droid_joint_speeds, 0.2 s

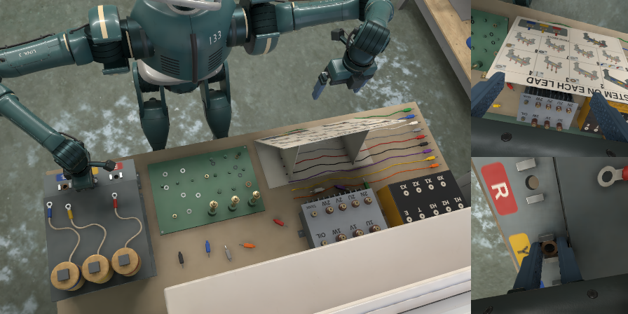R joints 108 84 -121 125 -96 78 -50, 334 -358 888, 0 0 -100, 100 1 0, 20. L joints 148 71 -112 110 -60 115 -138, 329 349 1182, 0 0 -100, 0 100 0, 110. Torso joints 380. Base. Camera 763 -141 1987, -35 20 -92, 25 96 11

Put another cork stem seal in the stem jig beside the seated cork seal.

[0.01, 0.01, 0.02, 0.02, -0.01, 0.02, 0.01, 0.87, 0.00, 0.00, 0.00, 0.00, 0.00, 0.00, 0.00, 0.00, -0.001, 0.000, 0.000, 0.00]
